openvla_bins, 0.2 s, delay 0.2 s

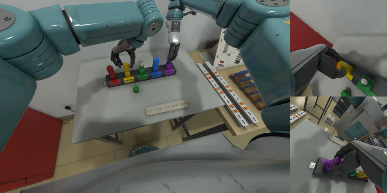R 126 -200 476, 0 50 86, -12 86 -50, 21, tips 13 26 124, 24 62 125, 7 62 125. L -90 -150 453, 0 50 87, 98 16 -10, 36, tips 15 -22 124, 23 -73 125, 6 -74 125. Base. Camera 423, 0 -50 -87

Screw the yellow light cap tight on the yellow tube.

128 130 132 128 128 128 15 128 128 128 128 128 128 128 128 128 128 128 128 128 129 130 60 128 126 128 128 130 128 128 131 128 128 128 128
